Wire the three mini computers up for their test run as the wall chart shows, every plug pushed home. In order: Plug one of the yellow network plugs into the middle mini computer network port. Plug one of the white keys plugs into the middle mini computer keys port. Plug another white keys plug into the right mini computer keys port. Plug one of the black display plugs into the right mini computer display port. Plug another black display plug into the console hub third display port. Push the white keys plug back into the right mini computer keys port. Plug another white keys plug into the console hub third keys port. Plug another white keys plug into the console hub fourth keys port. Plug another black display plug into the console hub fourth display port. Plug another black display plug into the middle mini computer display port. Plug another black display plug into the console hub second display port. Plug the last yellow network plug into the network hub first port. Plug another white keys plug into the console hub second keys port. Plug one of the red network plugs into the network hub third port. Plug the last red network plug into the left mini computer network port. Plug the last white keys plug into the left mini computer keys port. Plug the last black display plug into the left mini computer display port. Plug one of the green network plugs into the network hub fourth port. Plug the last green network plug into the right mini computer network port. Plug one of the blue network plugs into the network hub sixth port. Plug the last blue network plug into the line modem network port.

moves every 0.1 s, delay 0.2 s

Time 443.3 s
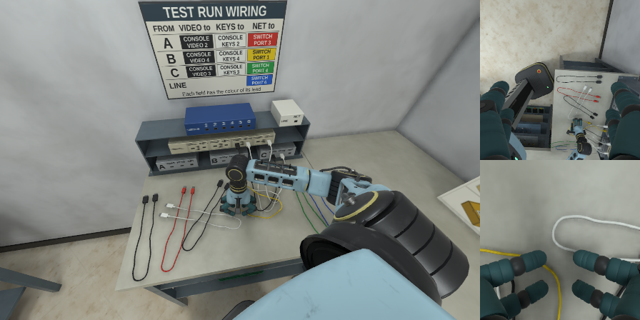C545 R500655331500599485400500499024t519480609i519520609m481520609r481480609e572594315 L378518271500600500477500597112t519566631i519434631m481434631r481566631e415500215 E462545

R500486500
R499475502
R497468506500501500500
R491462516501506499500
R484459528503513499500
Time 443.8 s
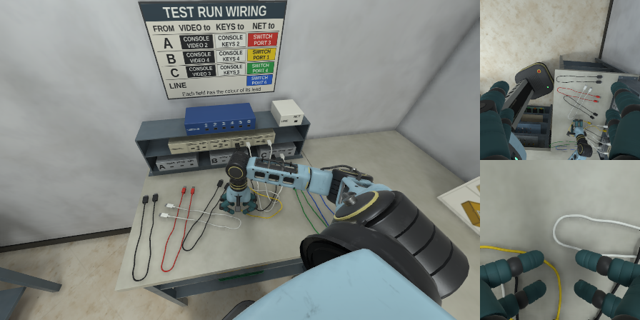C545 R499651332500599486400500499029t519477609i519523609m481523609r481477609e572593316 L378518271500600500477500597112t519566631i519434631m481434631r481566631e415500215 E462545

R477457540506522499500
R473460548508528498500
R472477550508526498500
R474500547506520499500
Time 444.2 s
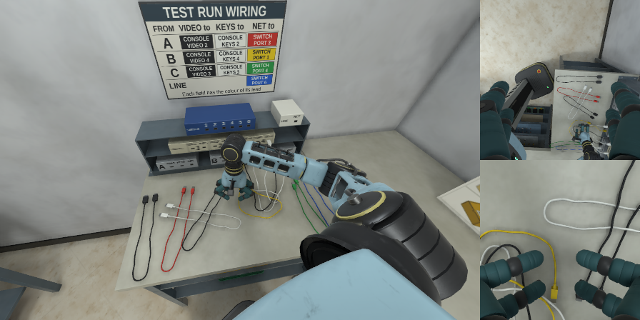C545 R495638340499599488401500513030t519477609i519523609m481523609r481477609e567592320 L378518271500600500477500597112t519566631i519434631m481434631r481566631e415500215 E462545

R481526534504512499500
R490543520
R496548509
R499545504
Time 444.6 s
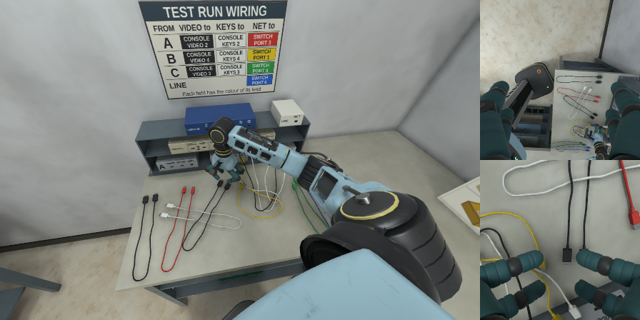C545 R486635356499600495407501538030t519477609i519523609m481523609r481477609e554591324 L378518271500600500477500597112t519566631i519434631m481434631r481566631e416500215 E462545

R499536502
R500527501
R500517499
hold
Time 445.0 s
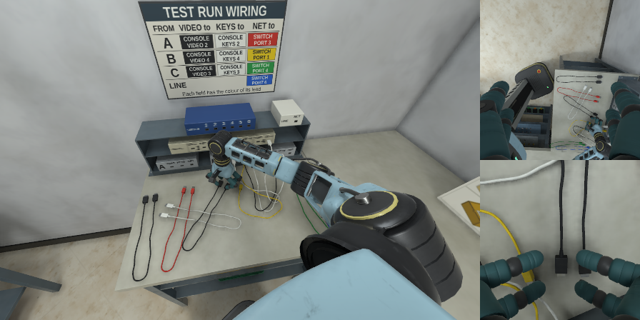C545 R484650359500600496408501539030t519477609i519523609m481523609r481477609e550595322 L378518271500600500477500597112t519566631i519434631m481434631r481566631e415500215 E462545

hold
hold
hold
R501505500t500501499i500498499m500498499r500502499
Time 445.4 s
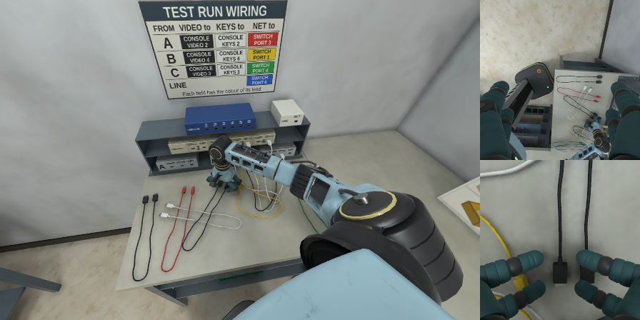C545 R484655359499600496408501539030t519477609i519523609m481523609r481477609e550596321 L378518271500600500477500597112t519566631i519434631m481434631r481566631e416500215 E462545

R501511500501500501500t500503499i500495498m500495498r500505498
R501516499t500501499i500498499m500498499r500502499
R500517498t500503499i500496498m500496498r500504498
R500515498t500500501i500501501m500501501r500499501
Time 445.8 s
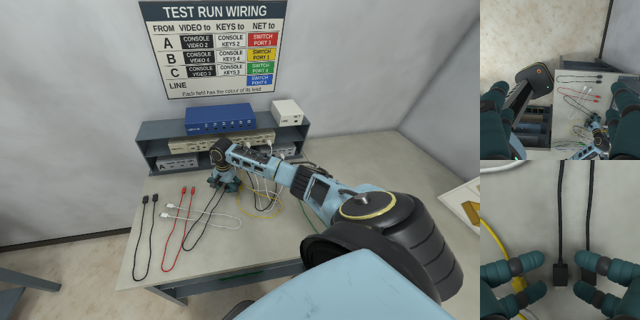C545 R484658360499600497408500539025t519479608i519520608m481520608r481480608e550597320 L378518271500600500477500597112t519566631i519434631m481434631r481566631e416500215 E462545

R500513498500501500500
R500509499
R500506499
Rm500501501
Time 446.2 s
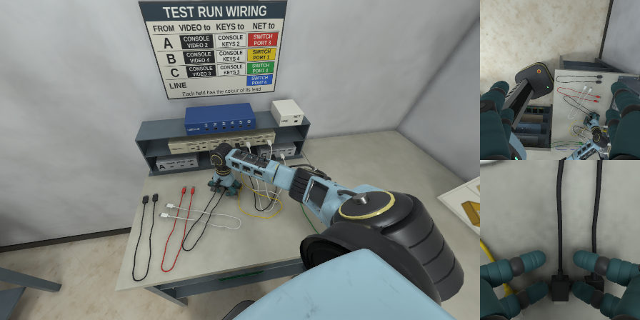C545 R484663359499600497408500540025t519479609i519521609m481520608r481479608e549598319 L378518271500600500477500597112t519566631i519434631m481434631r481566631e415500215 E462545

hold
Rm500502501r500499501
Rt500505500i500495500m500496501r500504501
hold
Rt500505500i500495500m500496501r500504501
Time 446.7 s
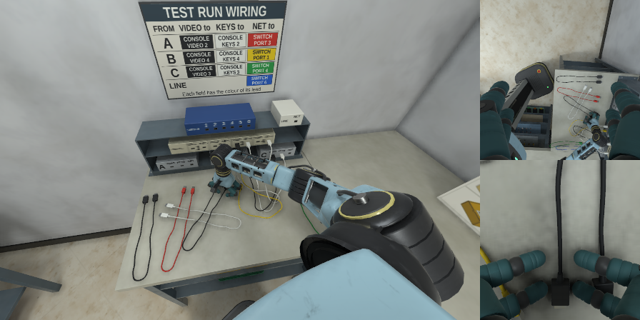C545 R484663360499600497408500540025t519479609i519521609m481520608r481479608e548598319 L378518271500600500477500597112t519566631i519434631m481434631r481566631e415500215 E462545

Rt500505500i500495500m500496501r500504501
Rt500505500i500495500m500500501r500500501
R501501499t500505500i500495500m500501500
Rt500505500i500495500r500499500
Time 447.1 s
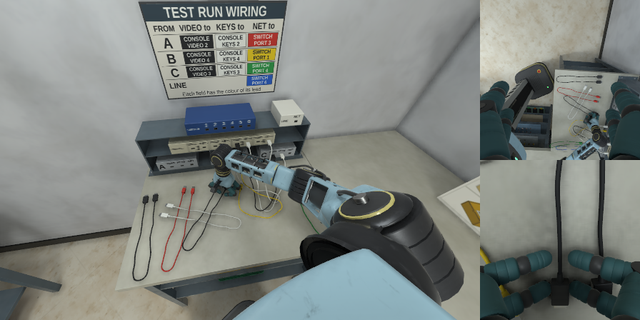C545 R484663360499600497408500540012t519486609i519514609m481517609r481483609e548598319 L378518271500600500477500597112t519566631i519434631m481434631r481566631e415500215 E462545

Rt500505500i500495500
Rt500505500i500495500
Rt500505500i500495500
Rt500505500i500495500
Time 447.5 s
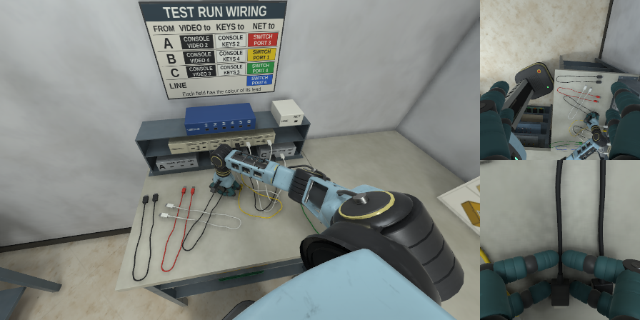C545 R484663360499600497408500540000t519492609i519509609m481517608r481483608e548598319 L378518271500600500477500597112t519566631i519434631m481434631r481566631e415500215 E462545

Rt500501499i500499499
Rt500505495i500492494m500492496r500508496
Rt500510491i500485487m500485490r500515490
Rt500513488i500481482m500481485r500519485
Rt500512489i500482483m500483487r500517487
hold
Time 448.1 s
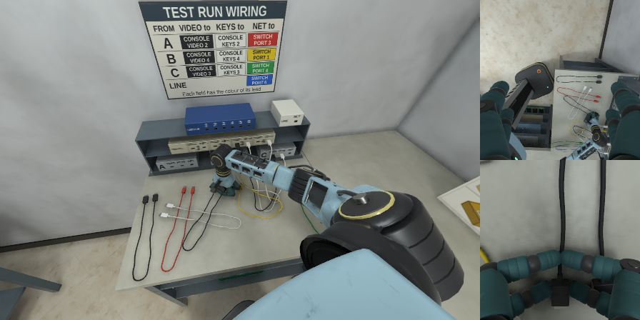C545 R484663360499600497408500540000t519494609i519507609m481515608r481485608e548598319 L378518271500600500477500597112t519566631i519434631m481434631r481566631e415500215 E462545

hold
R501494499
R501486499
R502476500
R502467500
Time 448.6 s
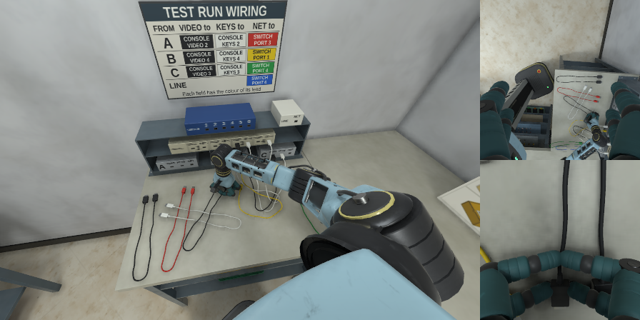C545 R484663359499600497408500540000t519495609i519507609m481515607r481485607e549598319 L378518271500600500477500597112t519566631i519434631m481434631r481566631e416500215 E462545

R503458500
R503449500
R504440500i500483484
R505435501500499500500
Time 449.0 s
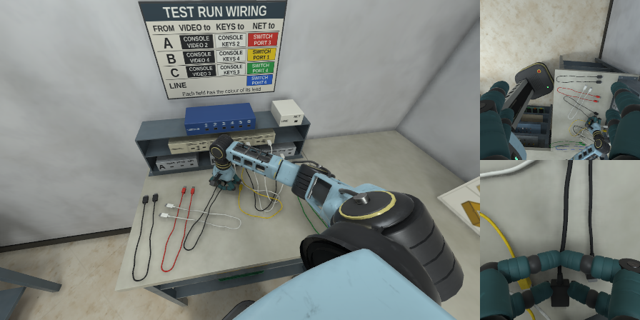C545 R485651360498600497408499540000t519495609i519506609m481515607r481485607e551596321 L378518271500600500477500597112t519566631i519434631m481434631r481566631e415500215 E462545

R515437503500495499500
R527444508500489499500e520472513
R545461513501481499500e536468510
R559479518502474499500
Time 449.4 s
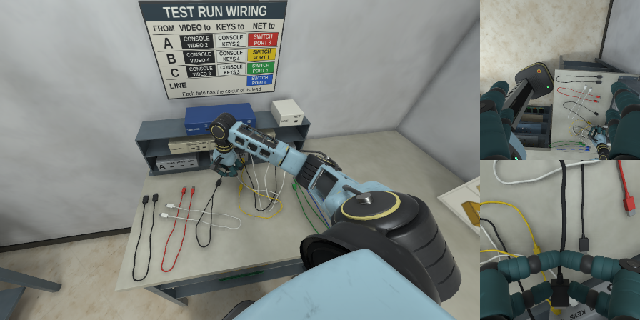C545 R488630361498600498407499537000t519495609i519506608m481515607r481485607e554590324 L378518271501600500477500597112t519566631i519434631m481434631r481566631e416500215 E462545

R569492521503470499500
R571498523503469499500
R563502527503473499500
R551506531502478499500
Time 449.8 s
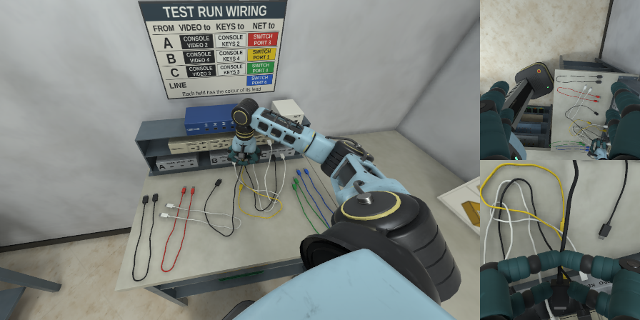C545 R507623367499600501400499508000t519495609i519506608m481515607r481485607e569580326 L378518271501600500477500597112t519566631i519434631m481434631r481566631e415500215 E462545

R533510533501486499500
R517513532
R505512527
R499509520
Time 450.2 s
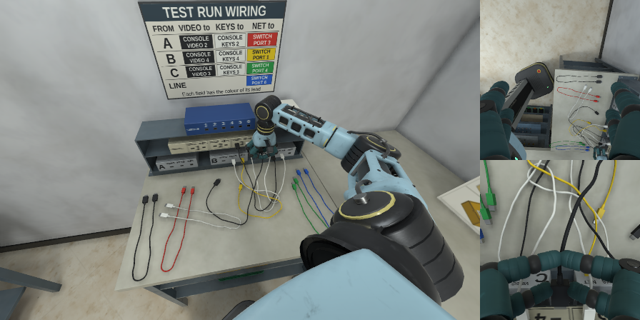C545 R523625379499600502401499484000t519495609i519506608m481515607r481485607e579574323 L378518271500600500477500597112t519566631i519434631m481434631r481566631e415500215 E462545

R498505511
hold
hold
hold
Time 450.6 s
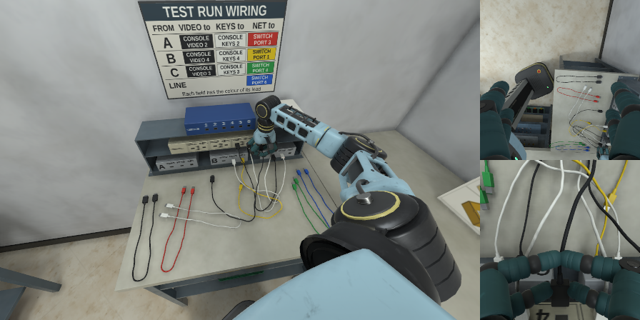C545 R524628385499600502402500483000t519495609i519506608m481515607r481485607e574576325 L378518271500600500477500597112t519566631i519434631m481434631r481566631e415500215 E462545

R499499499501500500500
hold
hold
R500499498
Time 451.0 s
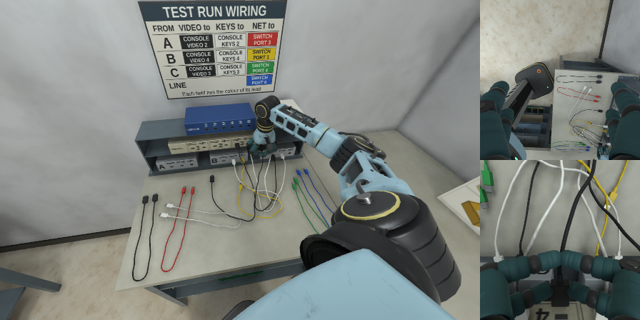C545 R523628386499600503402500483000t519495609i519506608m481515607r481485607e573577325 L378518271500600500477500597112t519566631i519434631m481434631r481566631e415500215 E462545

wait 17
R499498501
R499498504
R498498506
R498498506
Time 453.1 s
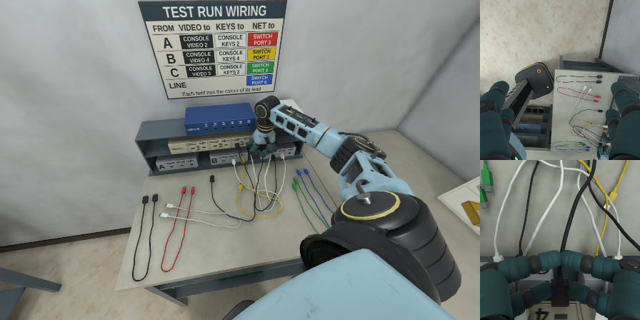C545 R523628386499600503402500483000t519495608i519506608m481515607r481485607e573577325 L378518271500600500477500597112t519566631i519434631m481434631r481566631e415500215 E462545

R498499505
R499498505
R499498506
R499498506
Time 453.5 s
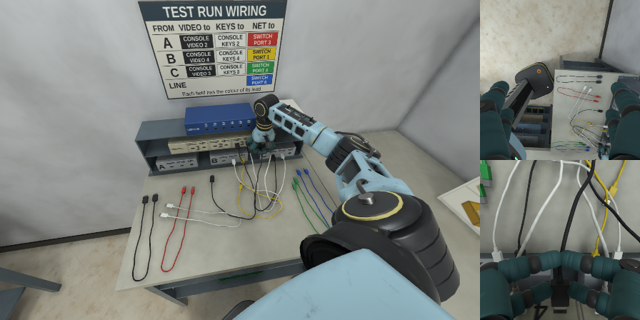C545 R523628388499600503402500483000t519495608i519506608m481515607r481485607e571577326 L378518271500600500477500597112t519566631i519434631m481434631r481566631e415500215 E462545

R498498507
R498497508
R499498508
R499499509
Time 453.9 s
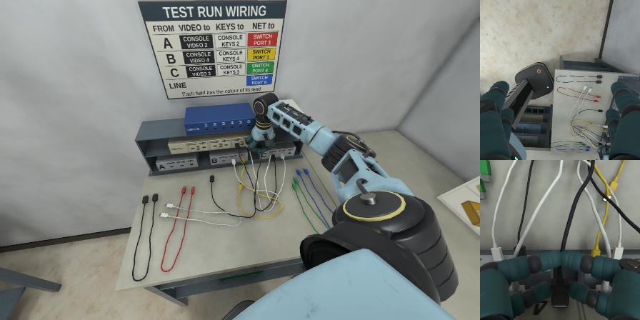C545 R522628390499600503402500483000t519495608i519506608m481515607r481485608e568577328 L378518271500600500477500597112t519566631i519434631m481434631r481566631e415500215 E462545

R499500508
R499500506
R500500500
R501499496
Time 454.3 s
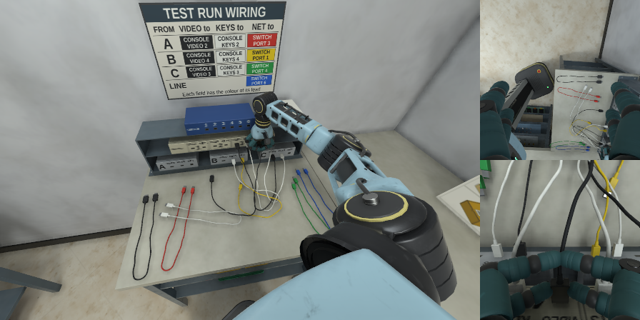C545 R522628393499600503402500483000t519495608i519506608m481515608r481485608e566577329 L378518271500600500477500597112t519566631i519434631m481434631r481566631e415500217 E462545

R501499496
hold
hold
hold
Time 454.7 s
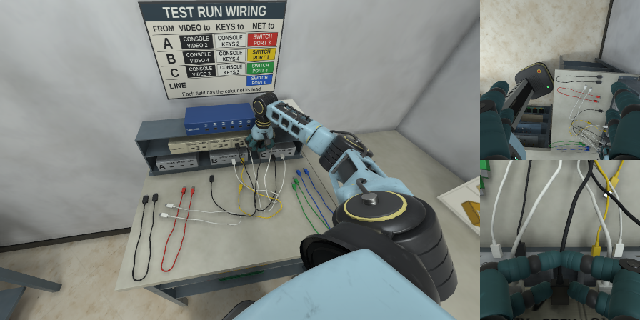C545 R522628391499600503401500483000t519495608i519506608m481515607r481485608e568577327 L378518271500600500477500597112t519566631i519434631m481434631r481566631e415500215 E462545

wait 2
Rt500509491i500485486m500485488r500515488
Rt500500497i500496494m500493495r500508495
Rt500490500i500509500m500502500r500498500
Rt500488500i500514501m500505501r500495501
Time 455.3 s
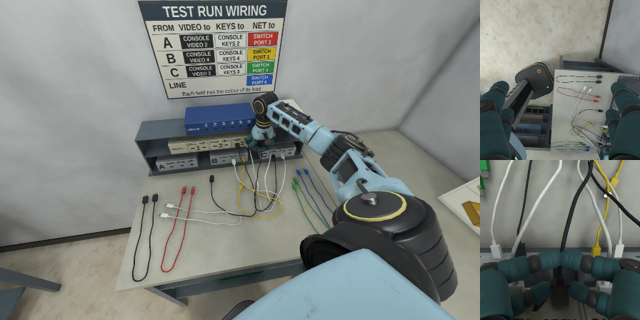C545 R522628391499600503402500483000t519495608i519506608m481515608r481485608e568577327 L378518271500600500477500597112t519566631i519434631m481434631r481566631e415500214 E462545

Rt500486501i500515502m500505501r500495501
Rt500492501i500509501m500505501r500495501
Rt500497501i500503501m500502501r500498501
hold
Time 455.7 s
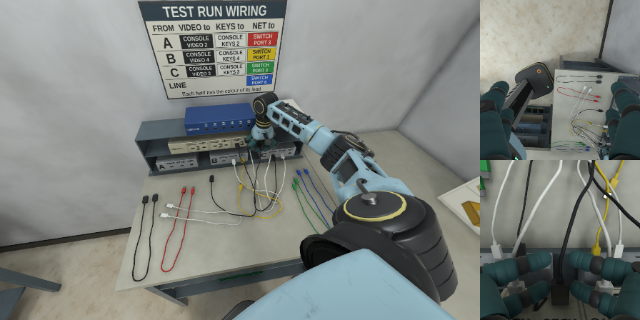C545 R522628391499600503402500483019t519483608i519518609m481519608r481481609e568577327 L378518271500600500477500597112t519566631i519434631m481434631r481566631e415500215 E462545

R500496498i500499500r500501500
R500489496
R502484490t500497500i500503500m500502500r500498500
R504481479i500503500
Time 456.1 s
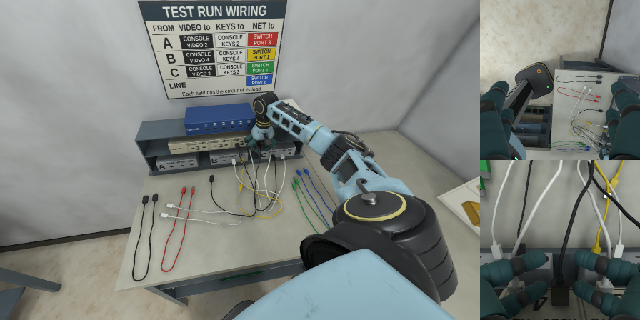C545 R522628391499600503402500483025t519480609i519521609m481521609r481479609e568577327 L378518271500600500477500597112t519566631i519434631m481434631r481566631e415500215 E462545

R496483470499501500500t500498500
R481487466
R461493468498502500500
R442497475497503500500
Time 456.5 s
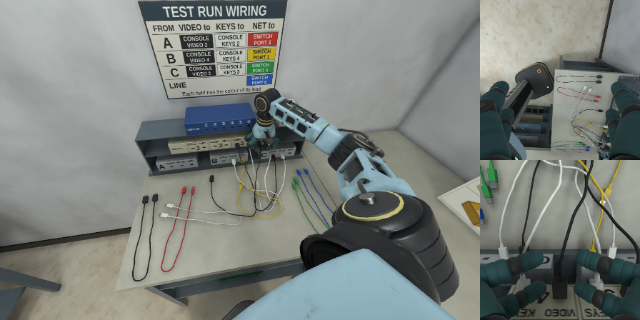C545 R523622386499600504401500483030t519477609i519523609m481523609r481478609e573575326 L378518271500600500477500597112t519566631i519434631m481434631r481566631e415500215 E462545

R430500480496504500500
R424501483496504499500
R423502484497504499500
R424502483498504500500
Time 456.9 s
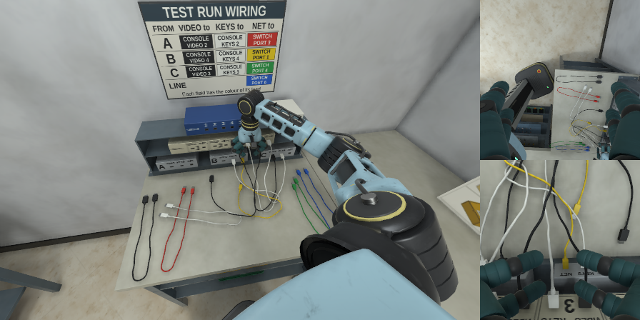C545 R506621377500600501401500486030t519477609i519523609m481523609r481477609e564579328 L378518271500600500477500597112t519566631i519434631m481434631r481566631e415500215 E462545

R431514485498503500500
R444533487
R461551491
R477559494501500501500
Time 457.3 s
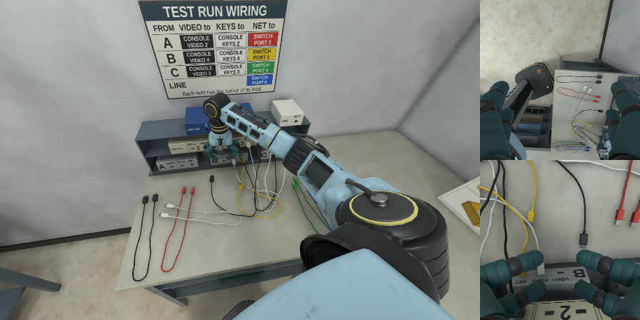C545 R478624371501600496400501491030t519477609i519523609m481523609r481477609e537582329 L378518271500600500477500597112t519566631i519434631m481434631r481566631e416500215 E462545

R489558497
R495551498
R498542498
R499532498
